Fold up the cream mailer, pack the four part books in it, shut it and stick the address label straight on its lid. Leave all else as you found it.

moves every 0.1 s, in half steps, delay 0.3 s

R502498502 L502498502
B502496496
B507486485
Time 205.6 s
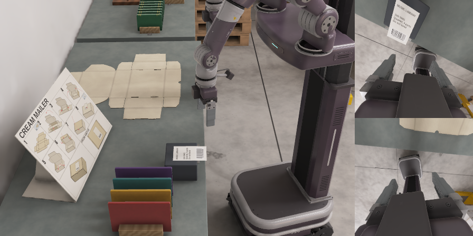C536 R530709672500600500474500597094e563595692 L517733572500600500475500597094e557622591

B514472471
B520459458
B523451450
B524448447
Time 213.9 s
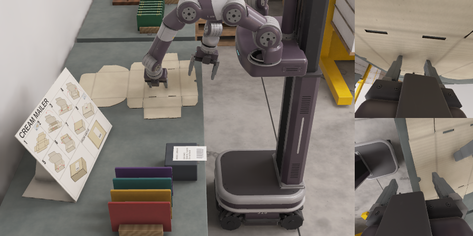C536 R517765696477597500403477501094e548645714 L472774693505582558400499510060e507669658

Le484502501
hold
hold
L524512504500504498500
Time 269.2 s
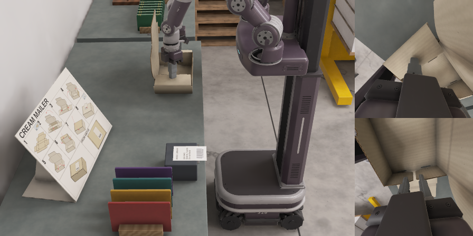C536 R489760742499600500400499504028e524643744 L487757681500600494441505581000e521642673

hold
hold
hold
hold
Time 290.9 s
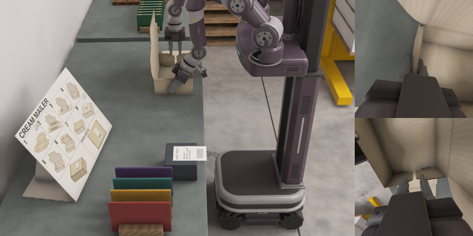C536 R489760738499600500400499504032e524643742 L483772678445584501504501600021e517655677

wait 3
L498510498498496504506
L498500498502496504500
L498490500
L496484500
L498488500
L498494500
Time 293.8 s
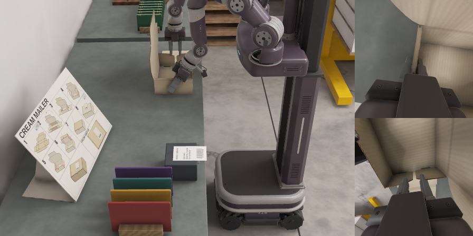C536 R489760738499600500400499504032e524643742 L483771677444582492504512599017e518655681

L500524498492498501506
hold
hold
L498520500494500503506
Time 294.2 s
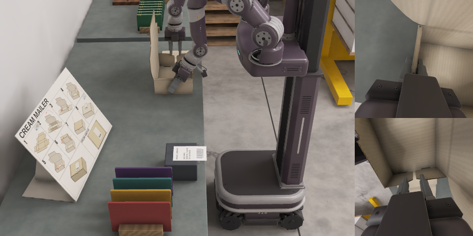C536 R489760738499600500400499504032e524643742 L483772677444583492504512599017e518655681

hold
hold
L498520500496498504500
L498524500
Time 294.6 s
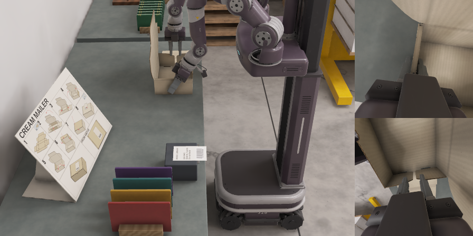C536 R489760738499600500400499504032e524643742 L483772677445583491504514599019e518656682

hold
hold
hold
L496522500495498506510
L496522500495498506508
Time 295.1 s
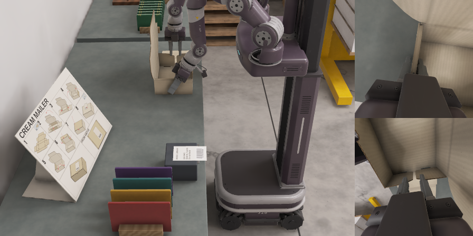C536 R489760738499600500400499504032e524643742 L483773677446584491504513599019e518656681

hold
L496518500
hold
L496520500
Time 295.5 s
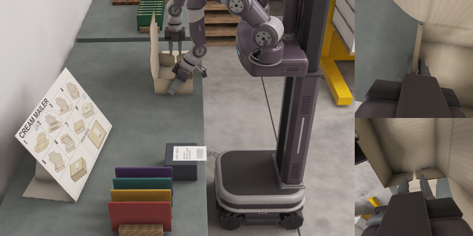C536 R489760738499600500400499504032e524643742 L483773677446584490504514599029e518656682

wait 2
L496506502505498508500
L496494504513498509500
L497486506519498508500
L497482508521498506500
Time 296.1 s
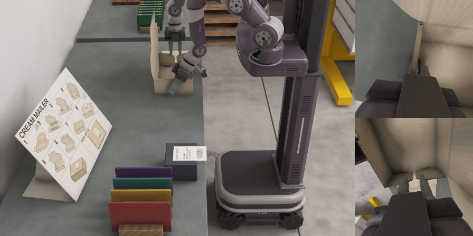C536 R489760738499600500400499504032e524643742 L483773677447584490504515599027e518656682

L498488504514500503500
L500496502
hold
L500498500500500502473
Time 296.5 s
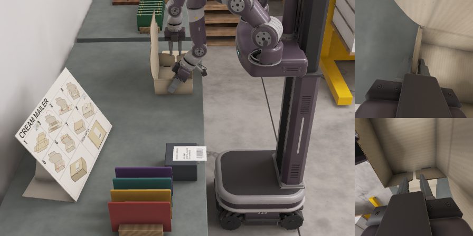C536 R489760738499600500400499504031e524643742 L483770678445583499503502600027e518654678

hold
L500500500
hold
hold
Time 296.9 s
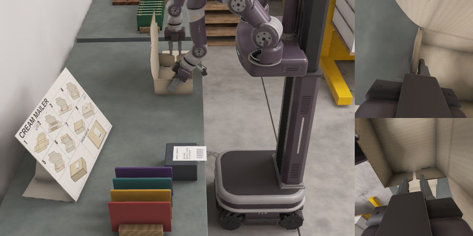C536 R489760738499600500400499504031e524643742 L483770678444583502503500600017e518653676

R506514499
R506514496
R505514492 L500502502
R505514492 L500504502
R506514496
hold
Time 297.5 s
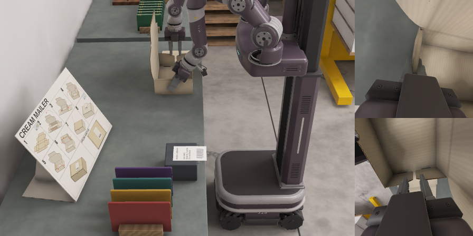C536 R489760738499600500400499504031e524643742 L483770678444583502503500600013e518653676

hold
R502482500
R500450504500502498489
R497432516496510496500 L500504500
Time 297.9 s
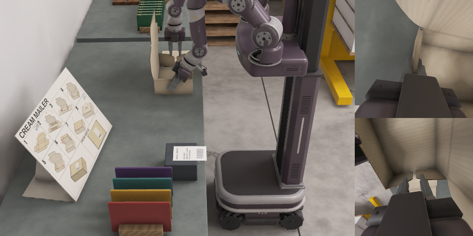C536 R489760737499600500400499504032e524643741 L483770678444583502503500600013e518653676

R501434534493522493475
R504448570491530491500 L500502498506500499500
R505460602491534491493 L500500498512500499500
R509476602493530491500 L502498498514500499500
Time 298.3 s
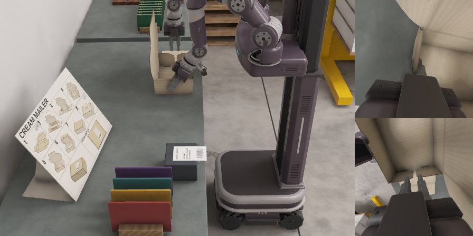C536 R489751738501600499400501507021e529638743 L483770678444583502503500600013e518653676

R509488584495522492500 L504496496512498499500
R508496547 L502496496508498499500
R504498518500504500500 L502496498
hold
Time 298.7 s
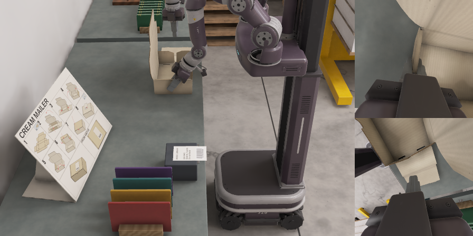C536 R490742756506599491404508528000e532634755 L482770678444583507503493600013e518653673

hold
hold
hold
hold
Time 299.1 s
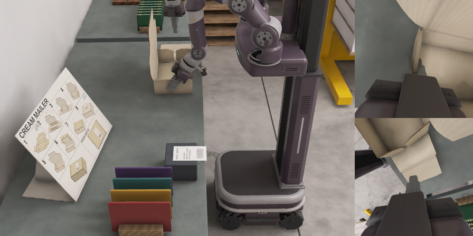C536 R491742762507599490406510533000e532634758 L483769678445583510503490599013e517653672

L502498498
hold
hold
L502498500
hold
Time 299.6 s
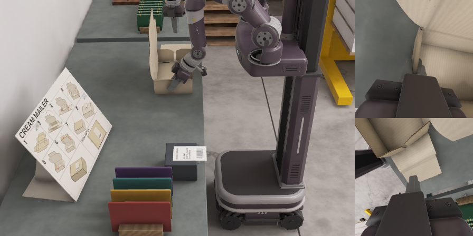C536 R491742762507599490406510533000e532634758 L482769678445583510503490599013e517653672

R502500500
R502502504502504500500
R501506512506510499500
R498512522510516501500
R493516533514522503500
R486518547519526508500
R475518564523530514500
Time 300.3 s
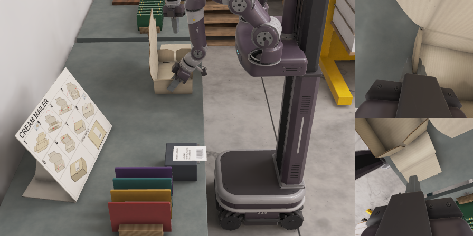C536 R491743764507599492407510536000e532635758 L483769678445583510503490599013e517652672

R466516577526532520500
R457514582526534526500
R449510581523536532500
R442508575517536539500e486516525
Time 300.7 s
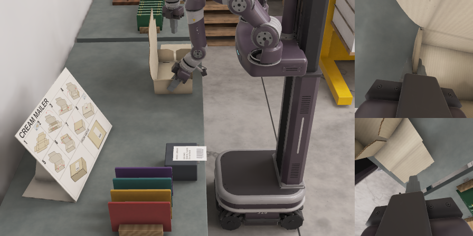C536 R487747774501600503416499554000e530637761 L483769678445583510503490599013e517652672

R440508567510534541500e482516528 Le500502496
R439506555500532544500e484520529
R441508539490530545500e491524531
R446506521478526544500
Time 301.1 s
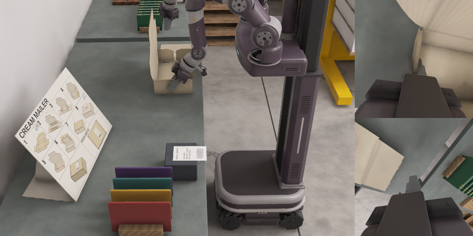C536 R477750791484596521435473572000e528641765 L483769678445583510503490599013e517652672

R456510502467524537500e495526533
R469514489458522530500e495526533
R482516475452516522500e497526534
R497516468447512513500e499526536
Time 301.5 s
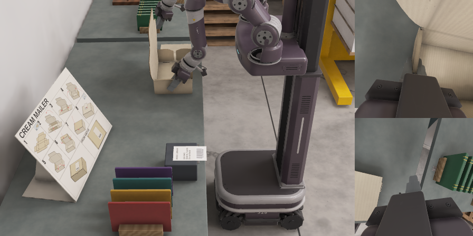C536 R464752800459589521463463585000e525645772 L482769678445583510503490599013e518652671

R515516463444508503500e503524538
R533516461445504491500e505522538
R551516462446504481500e505522536
R563516466452504474500
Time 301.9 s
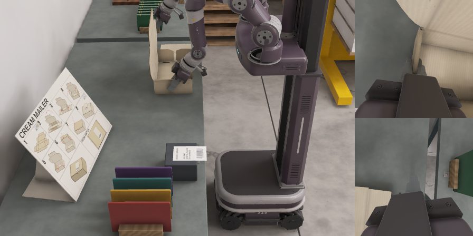C536 R459756797446584498480489597000e524650779 L482769678445583510503490599013e517653671

R572516472457504468500
R574512478465502465500
R571508484471502466500
R561506489477502470500
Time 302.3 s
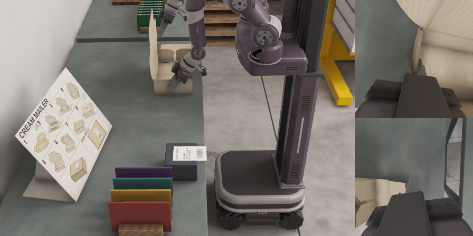C536 R468760789455584468485528595000e526654786 L482769678445583510503490599013e518652671

R551504492484502473500
R538502495490502481500
R522500496495500488500
hold
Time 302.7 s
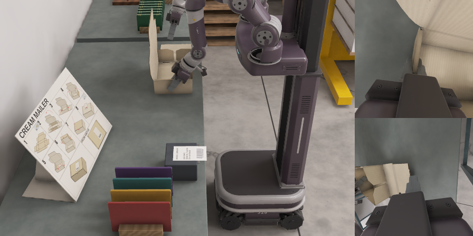C536 R482763786474583451497551586000e527657792 L483769678445583509503490599013e518653671

hold
R502502498
R501518494
R503536488498500500500
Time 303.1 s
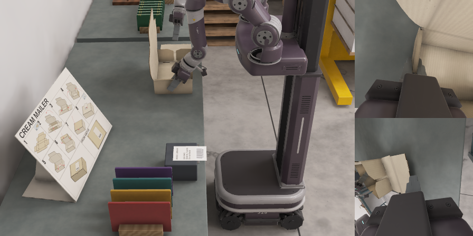C536 R488764785481582447503555584000e527658793 L483769678445583509503490599013e518653671

R502532482
R502518474498500500500
R500504458498500502500
R501492444496500502500
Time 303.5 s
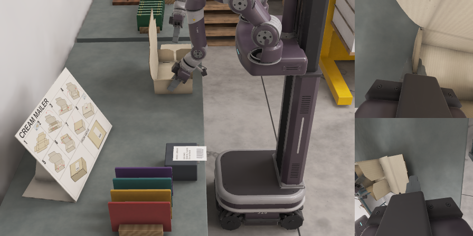C536 R487768784482582446503555583000e525661794 L483769678445583509503490599013e518653671

R502480426490500501500 L502498502500502502500
R503474415488500499500 L503500506498502502500
R501478416 L501502506492500501500
R501484418 L501504506492500501500
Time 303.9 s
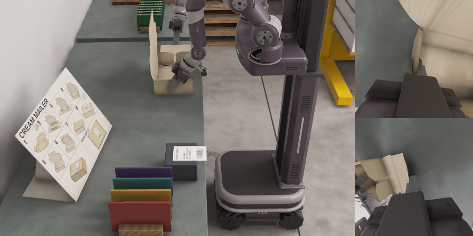C536 R487770777481581445502557582000e523661791 L483769677445583508502492600015e518653672

R500478432 L501504506494500501500
R502468450498500500520 L502506504496500500500
R503466466498498498500
R504470474497496494540 L500506502500500500500
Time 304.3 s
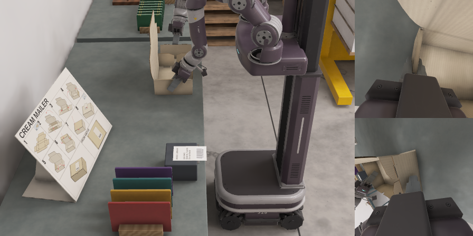C536 R487766760481578441502561580000e521657782 L483770678444583503503498600014e518653675

R500480478498496496526
R498488482498500500524
R496494482495506506500
R496496476489510513495
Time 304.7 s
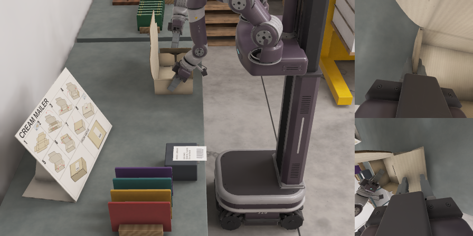C536 R487759752484578440502561579044e521651775 L483770678444583502503500600013e518653676

R494496454491514517500e510504481 Le494506503
R493492436498518520496
R494492432508518523500 L500504502
R495504438518518525497
